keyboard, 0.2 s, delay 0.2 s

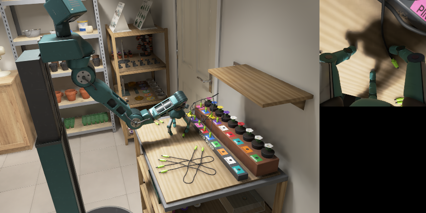R 62 781 1321, 1 100 0, 25 0 -97, 89, tips 0 -53 152, 46 27 152, -45 26 152. Base. Camera 808, -2 43 90, 100 5 0

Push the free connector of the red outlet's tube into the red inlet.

> a5 r10 z2
